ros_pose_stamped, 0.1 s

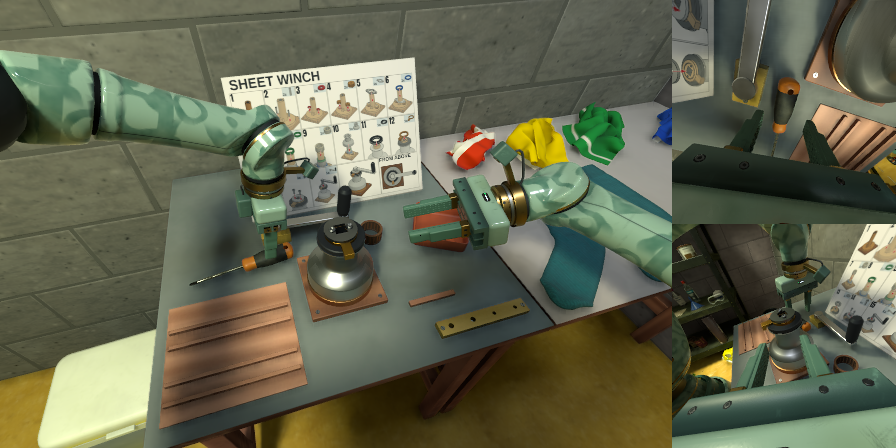R 540 -79 939, -11 96 -27, 99 11 -1, 44. L 562 177 847, -6 11 -99, -89 -46 0, 56. Base. Head 6 46. Camera 180 8 1295, 69 7 -72, 10 -100 0
right_pose: {position: {x: 0.5405, y: -0.0787, z: 0.9386}, orientation: {x: -0.534, y: -0.593, z: -0.401, w: 0.451}}
right_gripper: {position: 0.0439}
left_pose: {position: {x: 0.5617, y: 0.1769, z: 0.8469}, orientation: {x: -0.852, y: 0.520, z: 0.054, w: 0.032}}
left_gripper: {position: 0.0561}
base: {forward: 0.0000, left: 0.0000, turn_left: 0.000}
head: {pan: 0.100, tilt: 0.797}

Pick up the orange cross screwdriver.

right_pose: {position: {x: 0.5404, y: -0.0792, z: 0.9386}, orientation: {x: -0.534, y: -0.593, z: -0.401, w: 0.450}}
left_pose: {position: {x: 0.5612, y: 0.1778, z: 0.8423}, orientation: {x: -0.852, y: 0.520, z: 0.054, w: 0.032}}
head: {pan: 0.102, tilt: 0.797}
